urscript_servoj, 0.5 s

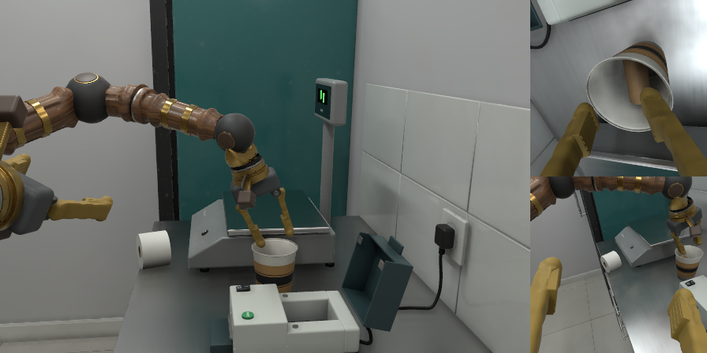R joints 120 40 76 143 15 22 122, 311 68 1224, 23 95 -20, 87 -30 -40, 100. L joints 118 46 54 82 -84 -62 -56, 610 350 1051, 35 6 -93, -94 1 -35, 42. Torso joints 437. Camera 487 -508 1376, 12 96 -24, 99 -12 1
servoj([2.0981, 0.6939, 1.3348, 2.4946, 0.2575, 0.3766, 2.1365]) # right
rq_move(0) # right
servoj([2.0588, 0.7968, 0.9483, 1.4351, -1.4618, -1.0785, -0.9852]) # left
rq_move(149) # left
set_torso([0.437])

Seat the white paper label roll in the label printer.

servoj([2.1006, 0.6932, 1.3348, 2.4942, 0.2593, 0.3763, 2.1371]) # right
servoj([2.2082, 0.9013, 0.9421, 1.5431, -1.4490, -1.2880, -0.9601]) # left
rq_move(44) # left
